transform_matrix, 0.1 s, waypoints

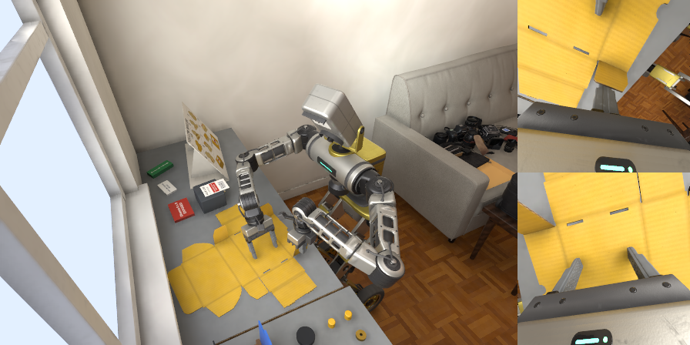R 451 86 18, -3 38 -93, 100 7 0, 82. L 347 185 58, 0 -3 -100, -97 -26 1, 0. Base. Camera 763 790 1000, -32 -71 -62, -88 47 -8
right matrix: -0.063 0.998 -0.025 0.451 0.923 0.068 0.379 0.086 0.380 0.001 -0.925 0.018; gripper: 0.082
left matrix: 0.256 -0.967 0.001 0.347 -0.966 -0.256 -0.034 0.185 0.033 0.008 -0.999 0.058; gripper: 0.000
base: 0.000 0.000 0.000

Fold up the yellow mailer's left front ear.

right matrix: -0.052 0.998 -0.023 0.450 0.928 0.057 0.369 0.089 0.370 -0.002 -0.929 0.004
left matrix: 0.187 -0.982 0.000 0.348 -0.979 -0.187 -0.087 0.168 0.086 0.016 -0.996 0.054
